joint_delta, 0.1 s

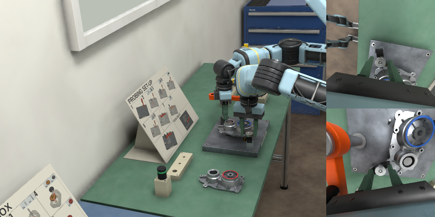R joints 116 18 -98 62 -84 85 -156, 623 -138 86, 0 0 -100, -34 94 0, 40. L joints 136 5 -122 88 -65 63 158, 491 3 86, 0 0 -100, 100 -5 0, 40. Torso joints 429. Base. Camera 181 1522 902, 37 -83 -41, -93 -37 -8

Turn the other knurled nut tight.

R500501502502498500453500 L503498495500506496545501 B500500500
